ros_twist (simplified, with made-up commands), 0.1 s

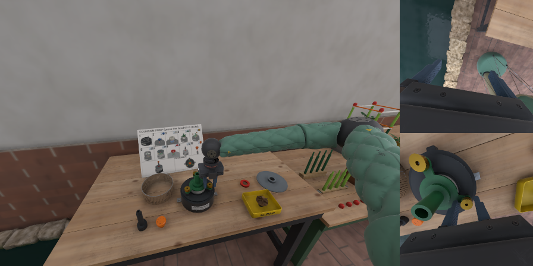R 631 -174 114, 0 1 -100, -5 -100 -1, 36. L 387 578 342, 0 0 -100, 0 -100 0, 110. Base. Camera 148 -17 642, 88 -19 -44, -21 -98 0

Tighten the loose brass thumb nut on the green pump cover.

right_twist: {linear: {x: 0.004, y: -0.001, z: -0.002}, angular: {x: -0.01, y: 0.01, z: 2.09}}
right_gripper: {position: 0.036}
left_twist: {linear: {x: 0.000, y: 0.000, z: 0.000}, angular: {x: 0.00, y: 0.00, z: 0.00}}
left_gripper: {position: 0.110}
cmd_vel: {linear: {x: 0.000, y: 0.000}, angular: {z: 0.00}}
